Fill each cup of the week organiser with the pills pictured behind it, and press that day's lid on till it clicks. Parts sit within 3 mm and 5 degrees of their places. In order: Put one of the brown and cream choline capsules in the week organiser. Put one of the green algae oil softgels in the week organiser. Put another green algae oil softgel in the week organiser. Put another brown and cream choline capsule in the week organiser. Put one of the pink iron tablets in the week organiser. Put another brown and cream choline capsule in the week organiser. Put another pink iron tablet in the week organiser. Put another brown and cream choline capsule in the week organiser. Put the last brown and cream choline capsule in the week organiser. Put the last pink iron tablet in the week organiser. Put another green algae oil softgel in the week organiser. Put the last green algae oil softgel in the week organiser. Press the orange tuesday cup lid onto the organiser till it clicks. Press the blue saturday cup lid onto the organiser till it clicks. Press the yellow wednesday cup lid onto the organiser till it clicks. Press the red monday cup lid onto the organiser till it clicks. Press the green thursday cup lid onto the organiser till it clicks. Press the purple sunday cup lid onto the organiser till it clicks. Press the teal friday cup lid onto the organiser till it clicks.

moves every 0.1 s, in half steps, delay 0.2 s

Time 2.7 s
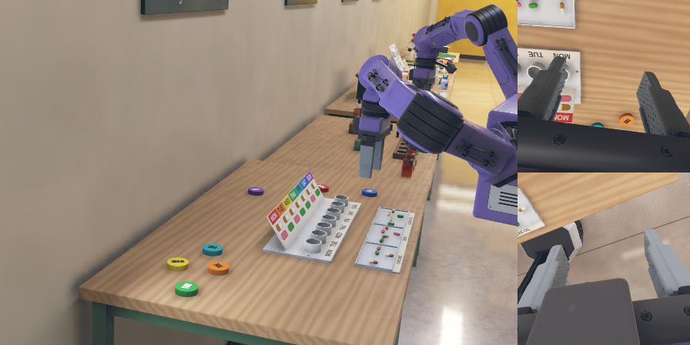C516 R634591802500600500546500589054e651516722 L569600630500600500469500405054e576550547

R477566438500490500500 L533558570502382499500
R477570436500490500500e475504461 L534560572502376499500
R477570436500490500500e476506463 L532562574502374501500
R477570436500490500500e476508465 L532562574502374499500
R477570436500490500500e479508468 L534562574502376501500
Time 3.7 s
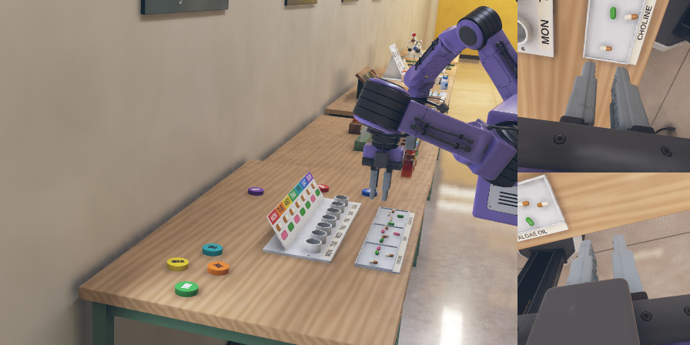C516 R624620775500600500533500594020e643518709 L582625659500600499599500488019e560552581

R477568436500490500500e497502503 L532560574502374501500
R476568434500490500500 L532562574502374501500
R476570434500490500500e489510507 L534562574502376501500
R476570434500490500500e489512511 L534562574502374499500
R476570434500490500500e484516510 L532562572502374499500
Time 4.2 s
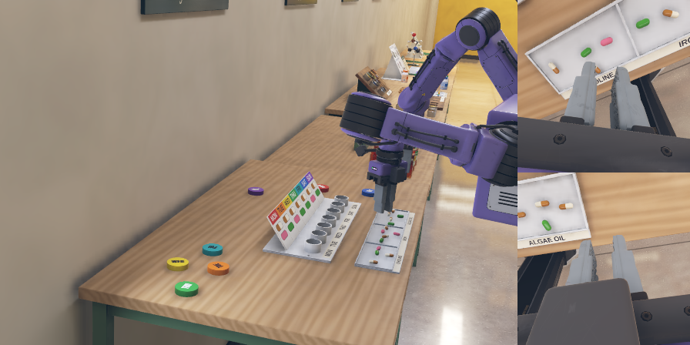C516 R619635762500600500525500597020e642519709 L589638675500600500570500572019e558562600

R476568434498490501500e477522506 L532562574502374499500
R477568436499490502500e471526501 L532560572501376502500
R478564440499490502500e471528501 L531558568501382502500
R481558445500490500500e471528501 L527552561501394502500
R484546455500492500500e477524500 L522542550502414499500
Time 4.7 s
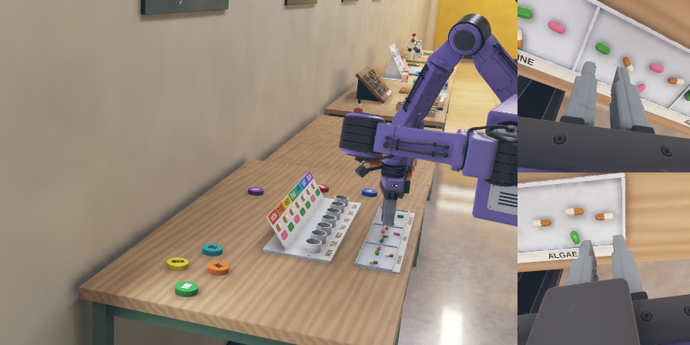C516 R614650748500600500518500598020e637524710 L596651690500600499487501599019e561576617

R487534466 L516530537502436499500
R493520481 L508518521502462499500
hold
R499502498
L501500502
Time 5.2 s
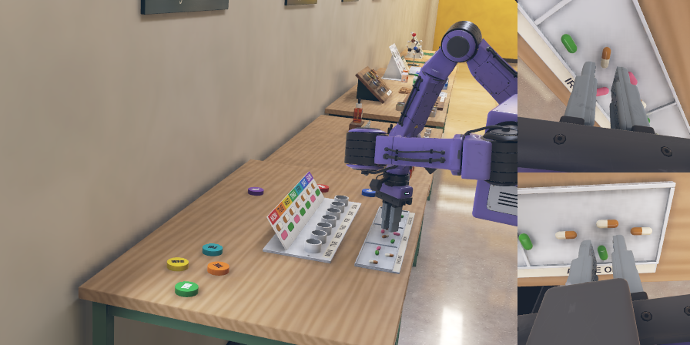C516 R612657741500600500514500599020e633527709 L599657698500600500445500584019e564584623

hold
hold
R511508495500492500500 L492508492
R521518492500488500500 L484518486
R521528492500488500500 L484526486
R511530495 L492530492
